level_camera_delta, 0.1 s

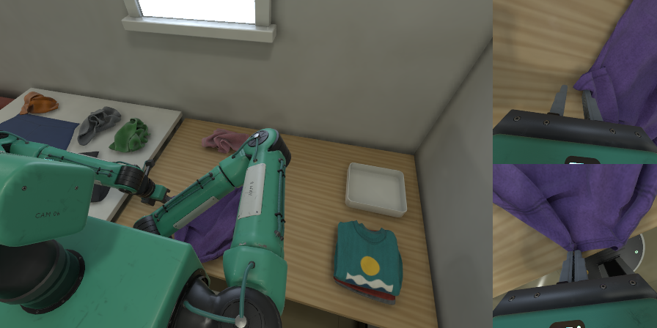R -282 830 321, 1 99 14, 83 6 -56, 2. L -344 833 518, 26 95 19, 93 -20 -31, 27. Base. Camera 871, -4 77 64, 100 5 0

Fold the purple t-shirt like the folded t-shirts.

R511485505501493506498 L498483501488497503503 B500500500
